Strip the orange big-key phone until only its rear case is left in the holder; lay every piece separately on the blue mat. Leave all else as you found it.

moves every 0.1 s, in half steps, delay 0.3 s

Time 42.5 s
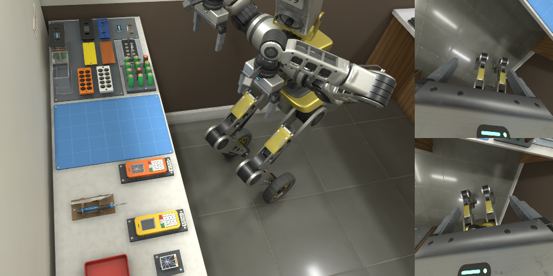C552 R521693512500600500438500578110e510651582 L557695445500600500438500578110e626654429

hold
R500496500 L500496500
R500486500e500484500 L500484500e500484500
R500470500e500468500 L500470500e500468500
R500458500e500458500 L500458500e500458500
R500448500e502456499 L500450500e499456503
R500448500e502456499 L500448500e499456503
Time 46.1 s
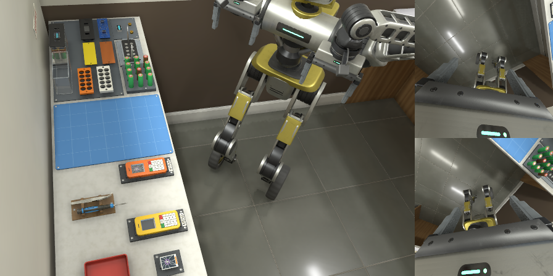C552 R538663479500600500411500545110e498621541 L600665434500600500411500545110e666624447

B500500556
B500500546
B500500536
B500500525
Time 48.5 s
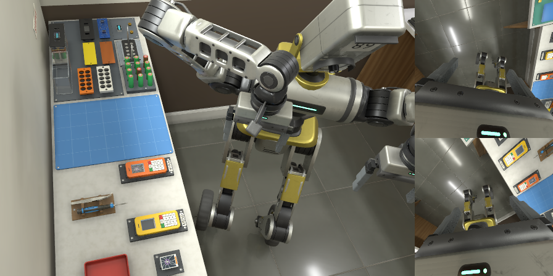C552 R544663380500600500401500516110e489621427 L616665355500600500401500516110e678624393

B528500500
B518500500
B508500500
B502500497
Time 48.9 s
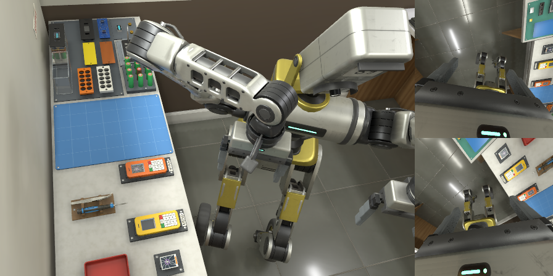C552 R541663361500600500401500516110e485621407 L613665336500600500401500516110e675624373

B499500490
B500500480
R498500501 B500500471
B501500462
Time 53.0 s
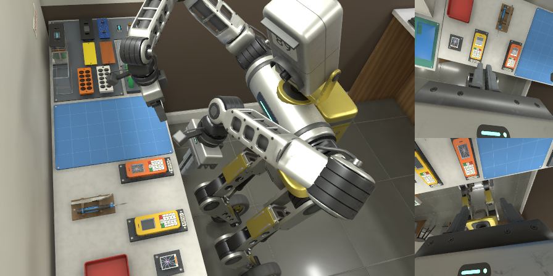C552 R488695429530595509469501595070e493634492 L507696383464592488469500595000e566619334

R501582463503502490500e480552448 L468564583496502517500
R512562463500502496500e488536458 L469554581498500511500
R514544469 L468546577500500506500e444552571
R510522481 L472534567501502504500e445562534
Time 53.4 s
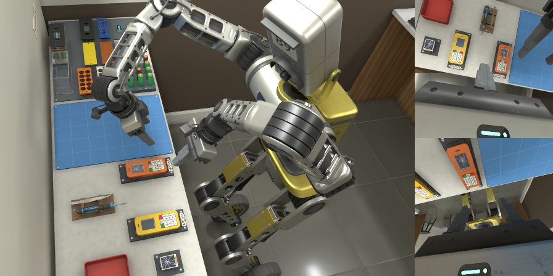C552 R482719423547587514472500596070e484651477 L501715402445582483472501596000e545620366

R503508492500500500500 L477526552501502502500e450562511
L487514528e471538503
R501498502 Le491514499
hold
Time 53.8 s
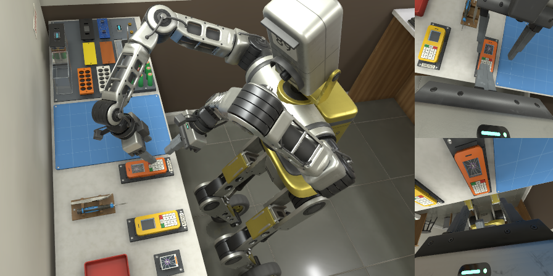C552 R484727417548587514473500596070e483654473 L495723416441579483473500596000e536628376

L500498500
hold
hold
hold
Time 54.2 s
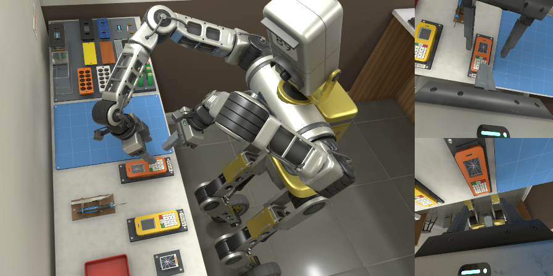C552 R484727417548586514473500596070e483654473 L494725420441579483473500596000e532633376

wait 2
R492526495 L493526494e480532488
R485550489 L484552487e463564476
R484558487 L481558484500498500500e462572474
R487548490 L487546488e472560479
R492528495 L493528494e486534486
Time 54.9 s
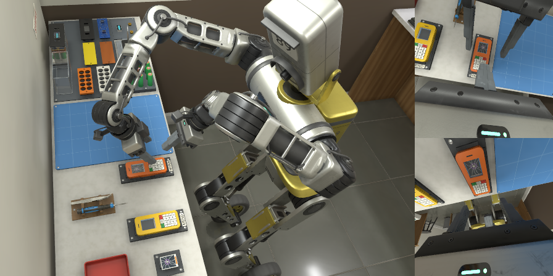C552 R483730417548587514473500596070e482658470 L493729419441579483473500596000e528640373

Le496514495
R500500500
hold
hold
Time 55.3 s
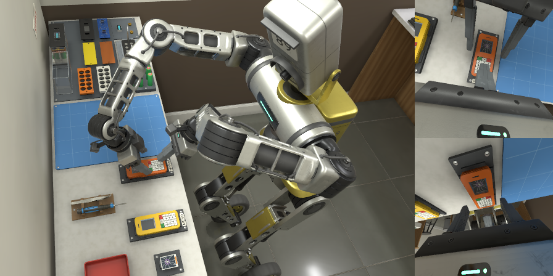C552 R481738415548586514473500596070e482662467 L490737417441579483472500596000e525648371

hold
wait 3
R512514504 L484514498e492522490
R522528507 L471528492500502500500e486544480
R517532506501500502500 L473530491e488546479
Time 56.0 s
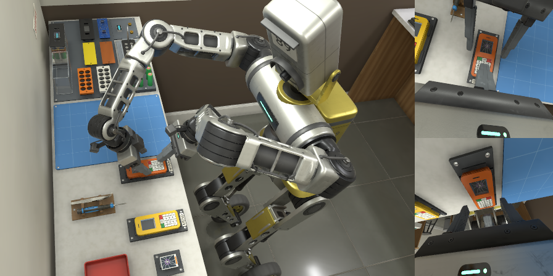C552 R481738415548587514473500596070e482662467 L490737417441579483472500596000e525648370

R510526505501500502460 L485524495e492536490
R505516502500500500460 L493516498e495524498
R502506499500500500460 L497510499
R500504500500498500490 L500510500
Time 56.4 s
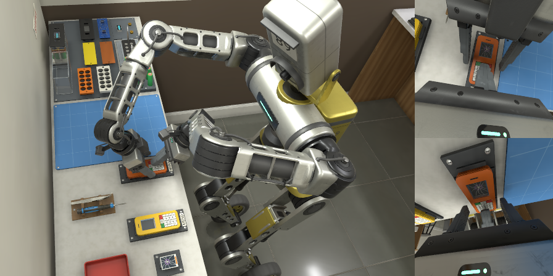C552 R484744416548587514473499596055e481664468 L486743416441579483473500596000e522657367

R500504500500498500490 L500512500
R500502500500500500490
R500498500
R500494500
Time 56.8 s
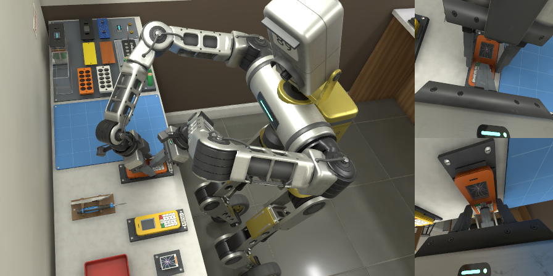C552 R484744416547587514473499596054e481664468 L485743416440578483473500596000e522658367

R500492500
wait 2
R502488499 L500514500
R502486499 L500518500e496522495
R500490500 L500520500e495532487
R498494501 L500522500e496530489
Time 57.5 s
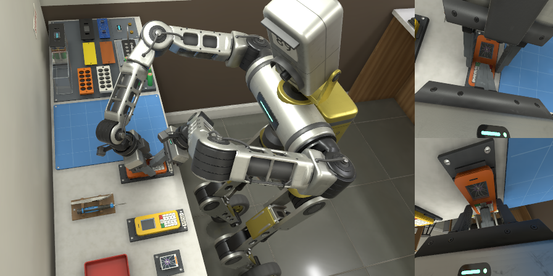C552 R485744416547587514473499596054e481664469 L485743416440578483473500596000e522658367

Le497522497
hold
R497502499
hold
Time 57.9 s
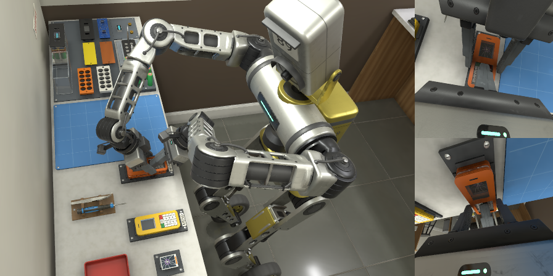C552 R485742416547587514473499596054e482663469 L485743416439578483473500596000e521661365

L502520499
L510498503502500489500
L520474501504500483500
L524450480505500481500
R501496502500502500500 L528442451507500480500
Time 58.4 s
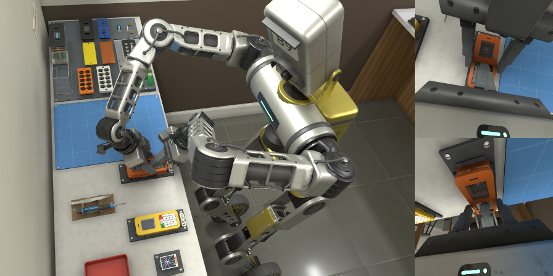C552 R485742416547587514473499596054e482663469 L485743416440578483473500596000e521662365

R499484513500512500500 L525458422506500483500
R497472531500524500500 L522476401505500485500
R493482554500544500500 L518486392503500486500
R491498572499560498500e505502623 L518488392503500486500
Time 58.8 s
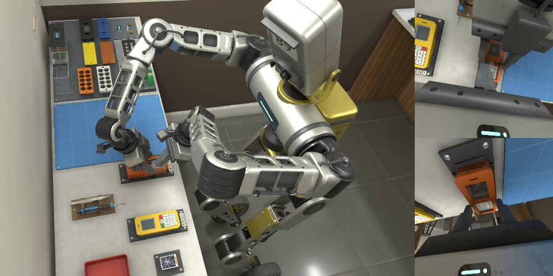C552 R485740417548587512476499597054e482661471 L491733406453587487473500596000e527653350

R491506581499566498500e516516640 L519488398503500486500
R489508583500566500500e529526641 L515488406504500488500
R489508582500568500500e545528639 L512492425503500490500
R487508582500568500500e555530627 L509494447502500493500
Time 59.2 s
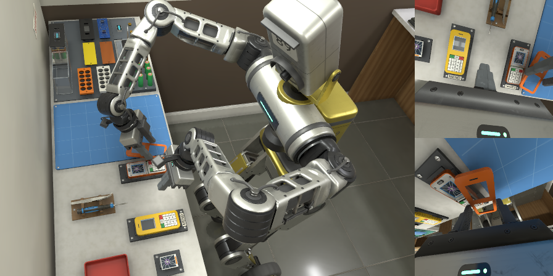C552 R483738429550587495510500600054e482659487 L494730386461591489473500596000e537651333

R486508585500568500500e571530623 L504496473
R486508585500568500500e579532609
R484508586500568500500e587536597
R483508584500566500500e593534586
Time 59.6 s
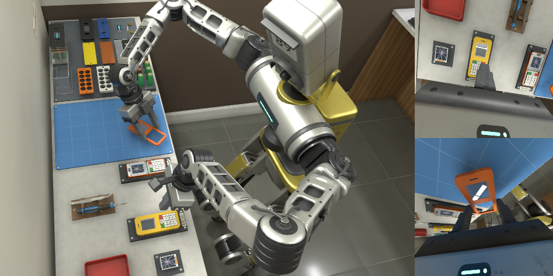C552 R481740447541587471557500582054e492665517 L497728372467594492473499596000e550651320

R485512579500560500500
R487518565502550499500
R493528537502528499500 L500500500
R496534512500510500500
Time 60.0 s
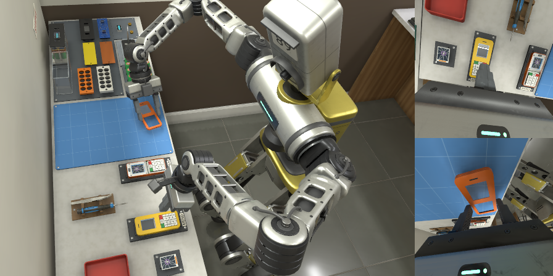C552 R478742465521587455590501544054e511673539 L497728371467594491473500596000e551651319

R499522503
R500508500500500500512
hold
hold
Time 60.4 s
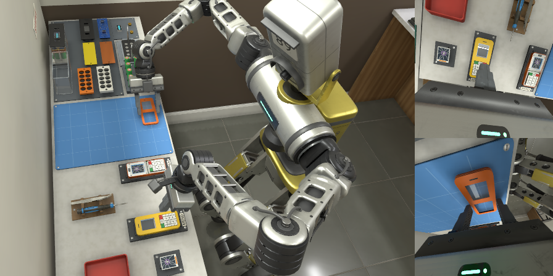C552 R477747472513587452596500527054e520676544 L497728371467594491473500596000e551651319

hold
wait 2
R503472490503500501500
R505448474507500502490
R513456439517500504500
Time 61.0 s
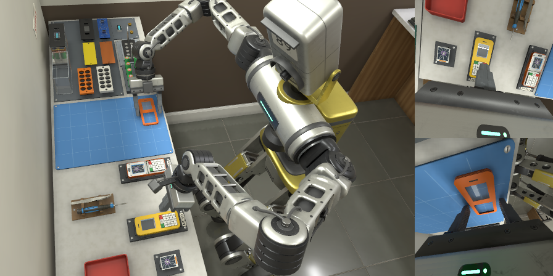C552 R477748472513587452596501527066e520676544 L497728371467594491473500596000e550651319

R521480406524500508500
R525494387529500508500e397456418
R528496384531500507500
R526494385531500509500
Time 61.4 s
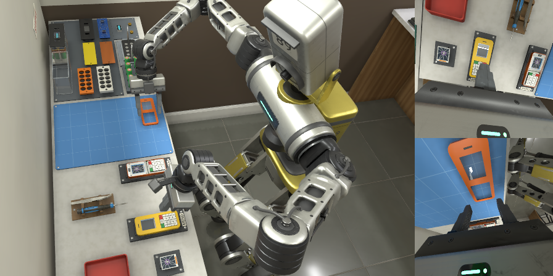C552 R479740463511591460596500527056e517674542 L497728371467594491473500596000e550651319

R526494385530500510500
R525494387527502509500e433456337
R524496396526502507500
R518510424520500507500
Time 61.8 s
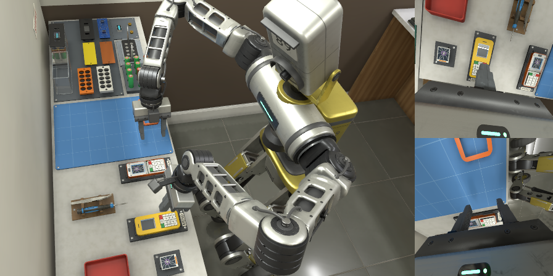C552 R484739438505598482596500528056e494664520 L497728371467594491473500596000e550651319

R512522454510500505500
R505518481504500500500
hold
hold
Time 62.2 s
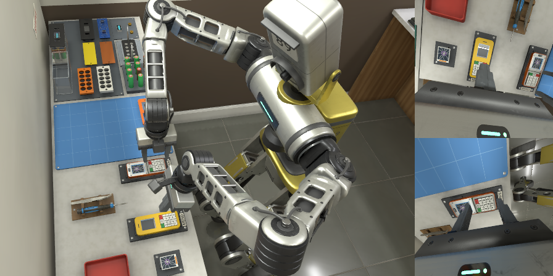C552 R488740418500600499596501527056e483658488 L497728371467594491473500596000e550651319

R500500500
hold
hold
hold
hold
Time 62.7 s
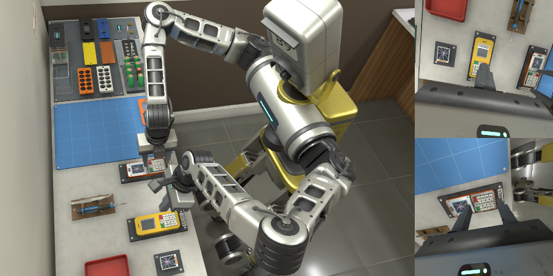C552 R488741417500600500596500527056e482659483 L497728371467594491473500596000e550651319

hold
R500510500
R500520500
R500520500
R500516500
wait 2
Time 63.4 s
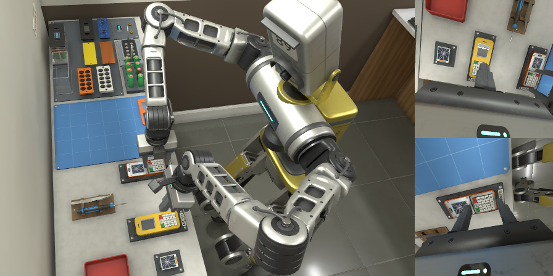C552 R488743417500600500596500527056e482660483 L497728371467594491473500596000e550651319

hold
R500500500498500501486
hold
hold
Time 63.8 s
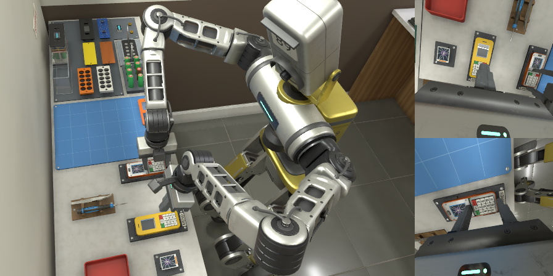C552 R488745417500600500596500527056e481661482 L497728371467594491473500596000e550651319

hold
R500500500500500500495
hold
R500494500
R500482500
R500480500
hold
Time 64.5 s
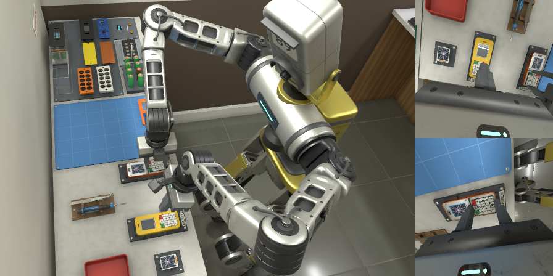C552 R488745417500600500596500527045e481661483 L497728371467594491473500596000e550651319

hold
R500500500
hold
R499492509 L486502503499500498526
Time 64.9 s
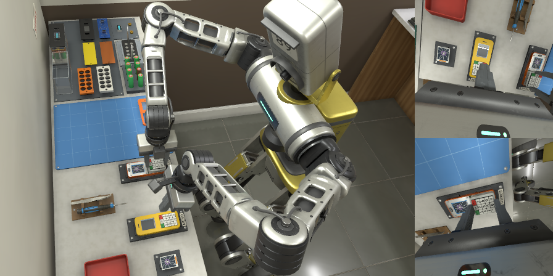C552 R488742417500600499596501527045e482660484 L497728371467594491473500596000e550651319

R496478523 L462506506
R491478549 L436508512500498496500
R485496577e514492576 L416510515502500493500
R482512597 L402514519502500493500
R482518603 L396514519502500495500
